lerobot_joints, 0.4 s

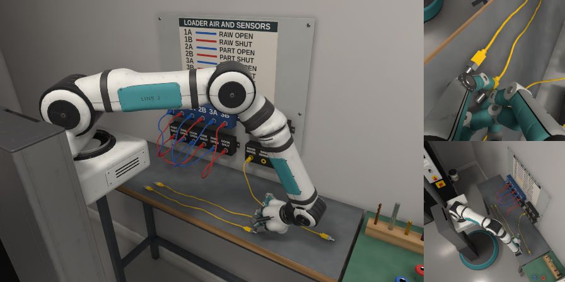R joints 57 79 76 -137 -65 91, 439 -299 912, 28 69 -67, 95 -13 28, 17, tips 0 -13 145, -14 4 120, 15 22 108, -5 8 149, 20 7 92. Torso joints 933. Base. Camera -322 -642 1646, 73 51 -46, 56 -83 -4
{"j1.pos": 56.9, "j2.pos": 78.9, "j3.pos": 75.7, "j4.pos": -137.3, "j5.pos": -65.0, "j6.pos": 91.1, "grip.pos": 11, "thumb_x.pos": 0.0, "thumb_y.pos": -13.0, "thumb_z.pos": 145.4, "index_x.pos": -13.7, "index_y.pos": 3.8, "index_z.pos": 120.4, "middle_x.pos": 15.5, "middle_y.pos": 22.2, "middle_z.pos": 108.2, "ring_x.pos": -4.9, "ring_y.pos": 7.9, "ring_z.pos": 148.8, "little_x.pos": 20.0, "little_y.pos": 6.7, "little_z.pos": 91.7, "t1.pos": 932.6, "forward.pos": 0.0, "left.pos": 0.0, "turn_left.pos": 0.0}

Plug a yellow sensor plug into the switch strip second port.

{"j1.pos": 62.4, "j2.pos": 84.1, "j3.pos": 63.2, "j4.pos": -137.9, "j5.pos": -69.7, "j6.pos": 97.0, "grip.pos": 1, "thumb_x.pos": 0.0, "thumb_y.pos": -6.0, "thumb_z.pos": 141.2, "index_x.pos": -15.0, "index_y.pos": 4.8, "index_z.pos": 118.4, "middle_x.pos": 15.5, "middle_y.pos": 22.3, "middle_z.pos": 108.1, "ring_x.pos": 0.0, "ring_y.pos": -4.7, "ring_z.pos": 141.5, "little_x.pos": 20.1, "little_y.pos": 6.8, "little_z.pos": 93.3, "t1.pos": 932.6, "forward.pos": 0.0, "left.pos": 0.0, "turn_left.pos": 0.0}
